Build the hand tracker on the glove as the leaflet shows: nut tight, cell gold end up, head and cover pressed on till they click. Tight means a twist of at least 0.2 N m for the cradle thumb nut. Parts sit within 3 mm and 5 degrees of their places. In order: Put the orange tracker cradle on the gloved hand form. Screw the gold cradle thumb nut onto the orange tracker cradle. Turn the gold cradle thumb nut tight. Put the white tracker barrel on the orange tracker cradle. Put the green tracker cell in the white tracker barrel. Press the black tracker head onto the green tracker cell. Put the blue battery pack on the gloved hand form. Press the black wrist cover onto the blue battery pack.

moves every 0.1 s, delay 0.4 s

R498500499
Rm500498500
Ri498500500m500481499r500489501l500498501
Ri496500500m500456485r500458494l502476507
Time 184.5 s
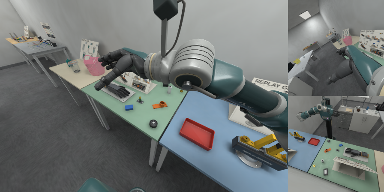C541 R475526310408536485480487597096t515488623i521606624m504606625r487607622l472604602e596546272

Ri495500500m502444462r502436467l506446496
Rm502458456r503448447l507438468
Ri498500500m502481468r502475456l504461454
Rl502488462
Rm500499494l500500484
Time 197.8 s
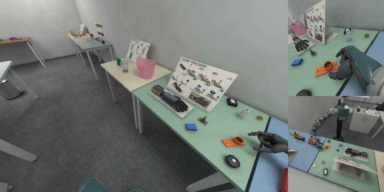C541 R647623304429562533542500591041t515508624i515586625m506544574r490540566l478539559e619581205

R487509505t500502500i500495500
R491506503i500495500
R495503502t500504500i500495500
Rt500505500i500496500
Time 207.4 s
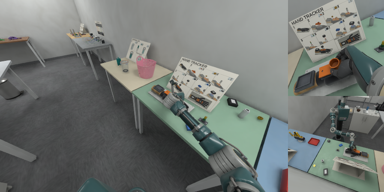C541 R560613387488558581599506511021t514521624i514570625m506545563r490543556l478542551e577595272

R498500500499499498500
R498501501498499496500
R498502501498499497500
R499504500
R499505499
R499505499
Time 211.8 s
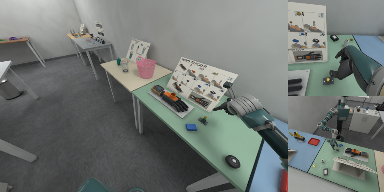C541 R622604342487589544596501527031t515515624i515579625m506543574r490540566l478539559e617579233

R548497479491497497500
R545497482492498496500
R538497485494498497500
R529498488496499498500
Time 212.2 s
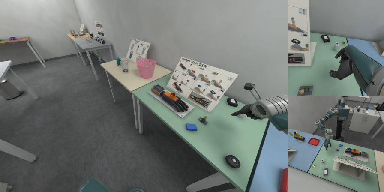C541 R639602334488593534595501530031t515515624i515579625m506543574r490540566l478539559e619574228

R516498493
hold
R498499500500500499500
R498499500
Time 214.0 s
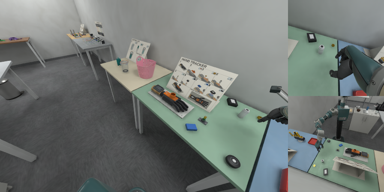C541 R662601325492597521594500534031t515515624i515579625m506543574r490540566l478539559e621570227

B550521500
B552522500
B552521500
B549520500
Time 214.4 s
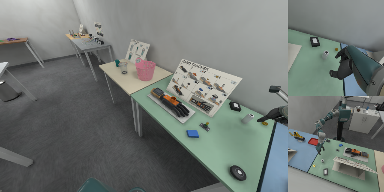C541 R662602325492597521594500534031t515515624i515579625m506543574r490540566l478539559e620569224

B543517500
B535515500
B526511500
B516507500
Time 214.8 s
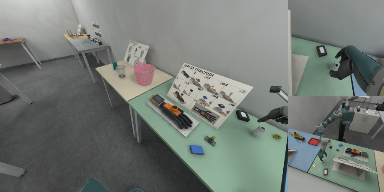C541 R662602324492597521594500534031t515515624i515579625m506543574r490540566l478539559e621569225

hold
hold
hold
hold
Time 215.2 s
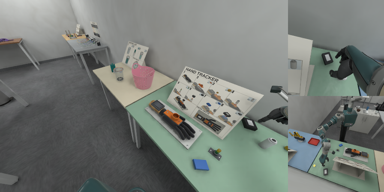C541 R662601324492597521594500534031t515515624i515579625m506543574r490540566l478539559e621569224

hold
hold
hold
hold
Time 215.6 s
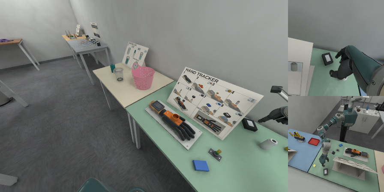C541 R662601324492597521594500534031t515515624i515579625m506543574r490540566l478539559e621569226

R513503490498499499500
R528508481495498498500
R540514473493498497500
R542516472493497497500
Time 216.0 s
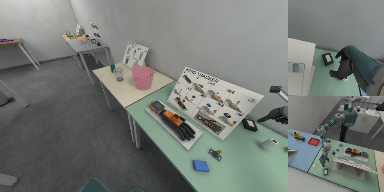C541 R662602324492597521594500534031t515515624i515579625m506543574r490540566l478539559e621569226

R543518471492497496500
R542519472492497496500
R538521474493498496500
R533522478494498497500
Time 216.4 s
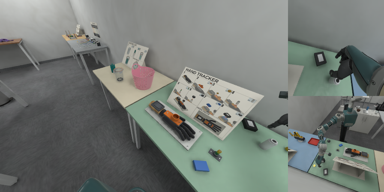C541 R674606317494599514593500536031t515515624i515579625m506543574r490540566l478539559e621569224

R522521485496498497500
R511519492497499498500
R503513496
R499507499
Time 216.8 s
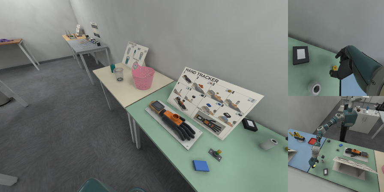C541 R692615304498600503591501540031t515515624i515579625m506543574r490540566l478539559e621570226

R498502499
R498501500
hold
hold
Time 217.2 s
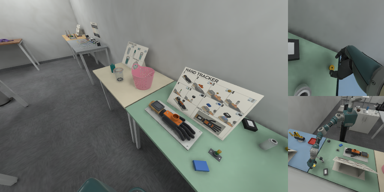C541 R696622302500600500591500541031t515515624i515579625m506543574r490540566l478539559e620571228

hold
hold
hold
R498498498
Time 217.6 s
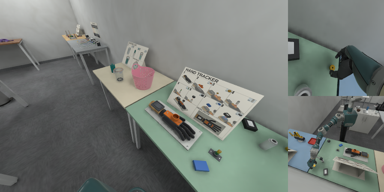C541 R696622302500600500591500541031t515515624i515579625m506543574r490540566l478539559e620571228

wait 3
R499504496
R500508492t500503500i500498500e501501497
R501512490e500502495
R502513491t500507500i500493500m500500499r500500499l501501499
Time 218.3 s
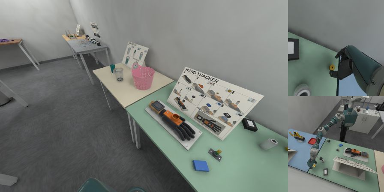C541 R696622302500600500591500541031t515515624i515579625m506543574r490540566l478539559e620571227

R501516493t500499500i499500500m500500501r500500501l501500500
R500516496t500505500i500495500m500500499r500500499
R498513498t500499500i500501500m500500501r500500501l500500501
R498509499
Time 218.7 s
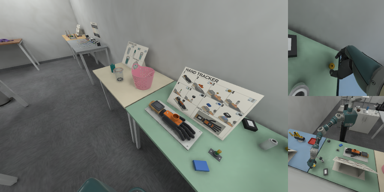C541 R697626299500600500591500541027t515518624i515576625m506543574r490540566l479539559e620572225

R498504499
R498502500t500502500i500497500
Rt500505500i500495500
R498501500
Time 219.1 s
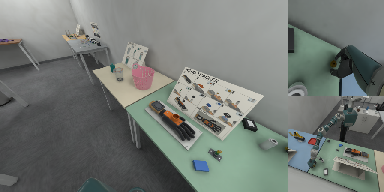C541 R697632298500600500591500541025t515519624i515575625m506543574r490540566l479539559e620575226

Rt500504500i500495500
Rt500504500i500496500
Ri500495500
Rt500504500i500495500
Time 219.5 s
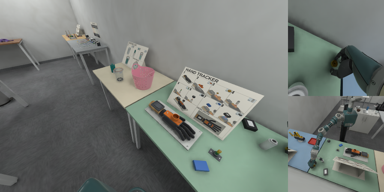C541 R697633298500600500591500541020t515523624i515571625m506543574r490540566l479539560e619575226

Rt500504500i500495500
Rt500504500i500495500
Rt500501500i500498500
R498499499t501506498i501493498m500500499r500500499l500500499
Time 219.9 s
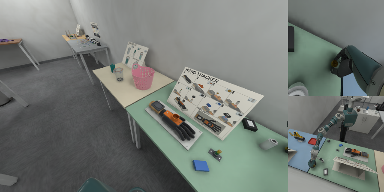C541 R697633298500600500591500541014t515526624i515567625m506543574r490540566l479539560e619575226

Rt501511497i502488496m500500497r500500497l501500497
R494492499500498500500t501514496i502486495
R487479499500494500500m500500497r500500497
R476467499500490500500t501515496m500500497r500500497l501500497
R464461499500485500500m500500497
R455461501500482500500m500500497r500500497
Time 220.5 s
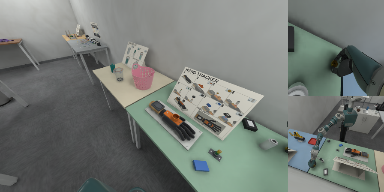C541 R697633298500600500591500541010t515528624i516563625m506543572r490540565l479539558e620575225

R451464503500480500500i502487496m500500497r500500497l500500498
R448468506500480500500e502488476
R446471507500480501500m500500497r500501497l500501498e502487482
R444474508500480501500
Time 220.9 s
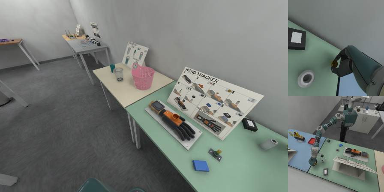C541 R689623298500600500585500552010t515528624i515563625m507544569r490540562l479539555e621572216

R443477509500480501500m500500497l500501499
R442480510500480501500
R442482511500480501500m500501498r499501499l500501499
R441485513500480501500
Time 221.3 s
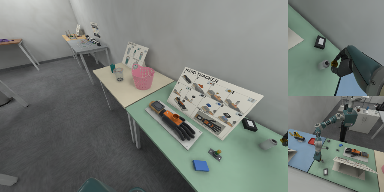C541 R667608301501600500566499576010t515529624i515563625m507544566r490540558l479540553e623567203

R441488514500480500500
R441490515500480500500r500502499l500501499
R441491515500480500500
R441493517500480501500e500503520
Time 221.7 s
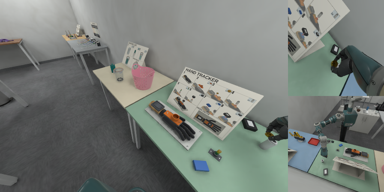C541 R647602304501600500546500589010t515529624i515563625m507544563r490541557l479541552e623566202

R441495517499480501500e500502523
R441498518499480501500
R442500518500480500500
R443501519500480500500
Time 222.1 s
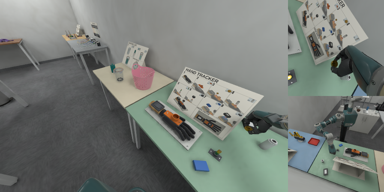C541 R621598311501600500516499599010t515529624i515563625m507545563r490543556l478542551e623567208

R443502520500481500500
R443503522500481500500
R443505523500480500500
R445506524500480500500e487506541
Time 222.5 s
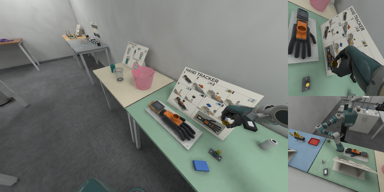C541 R598597318500600500488500599010t515529624i515563625m507545563r490543556l478542550e622569220

R445507524500481500500e484505542
R446509525500481500500e480506543
R447511527500480500500e476508543
R451512529501481500500e473508542
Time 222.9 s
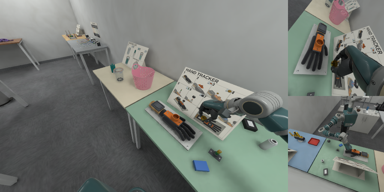C541 R579599326500600499465501594010t515529624i515563625m507545563r490543556l478542550e619572232

R455514528501482500500e472507539
R464515524500486500500
R476516518500491500500
R487513510500495501500
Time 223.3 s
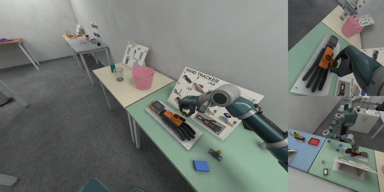C541 R555603338501600499438501579010t515529624i515563625m507545563r490543556l478542550e608575254

R495509504
R498504500501500500500
R499503500
hold
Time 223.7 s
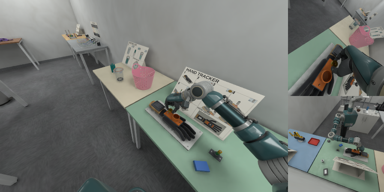C541 R543609346501600499425501567010t515529624i515563625m507545563r490543556l478542550e600577263

hold
hold
hold
hold
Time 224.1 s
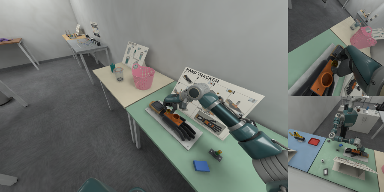C541 R542611347500600500425500566010t515529624i515563625m507545563r490543556l478542550e600578264

hold
R499500499
hold
hold
R499500500
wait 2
R499500503
R500501506501500501500
hold
R499501501
R499500500
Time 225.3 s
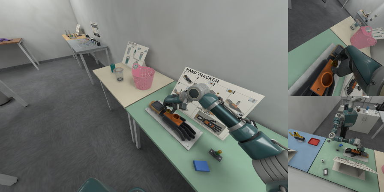C541 R542612347500600500425500566010t515529624i515563625m507545563r490543556l478542550e600578263

R499501500
hold
hold
hold
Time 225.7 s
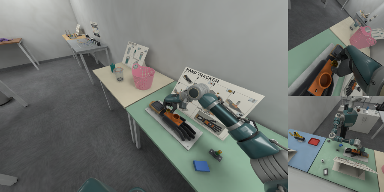C541 R542612349499600500425499566010t515529624i515563625m507545563r490543556l478542550e599579264

hold
R499500499
R499501499499500499500
R498502499
R498503500
R499504499
R499504499
